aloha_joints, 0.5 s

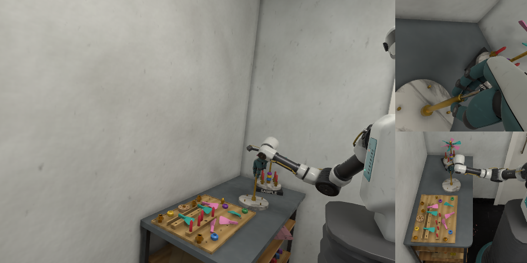R joints 20 41 88 9 -88 54, 472 -563 172, -1 0 -100, 50 -87 0, 8, tips 15 36 123, 23 59 124, 6 60 125, -10 43 56, -22 42 51. Torso joints 456. Base. Camera 205 742 545, 46 -88 -12, -88 -47 9
[0.352, 0.709, 1.542, 0.153, -1.538, 0.940, 0.08, 0.015, 0.036, 0.123, 0.023, 0.059, 0.124, 0.006, 0.060, 0.125, -0.010, 0.043, 0.056, -0.022, 0.042, 0.051, 0.456, 0.000, 0.000, 0.000]

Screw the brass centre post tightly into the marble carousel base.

[0.164, 1.059, 1.560, 0.987, -1.087, 0.109, 0.05, 0.016, 0.037, 0.124, 0.023, 0.055, 0.123, 0.006, 0.060, 0.125, -0.010, 0.043, 0.056, -0.021, 0.041, 0.052, 0.456, 0.000, 0.000, 0.000]
